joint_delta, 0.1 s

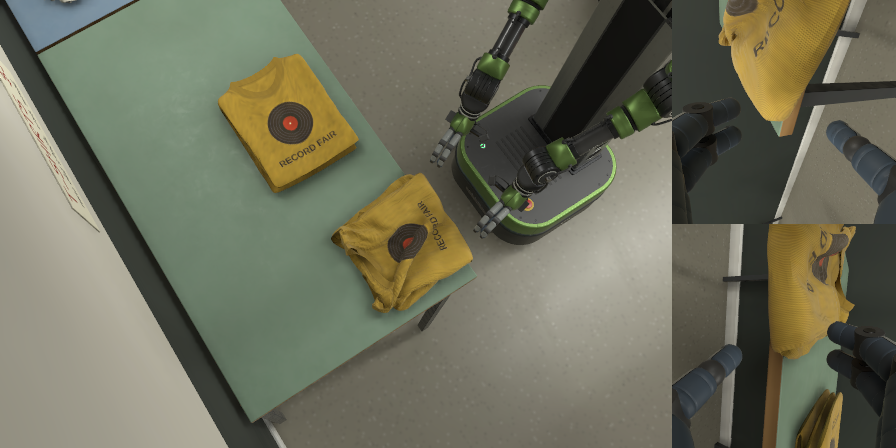R joints -26 -4 69 -2 -40 5, 513 -17 841, 83 36 -42, 39 16 91, 63, tips 0 -41 145, 12 40 147, -12 40 147. L joints -9 -7 72 -13 -42 30, 529 212 842, 89 19 -42, -41 -9 -91, 64, tips 0 41 145, 12 -40 146, -12 -39 146. Torso joints 815. Base. Camera 1145 485 2715, -15 -26 -96, -84 54 -1

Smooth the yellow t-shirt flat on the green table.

R501506490501504499501t500500500i500500500m500500500 L502505493501503498499t500498500i500502500m500502500 B500500500
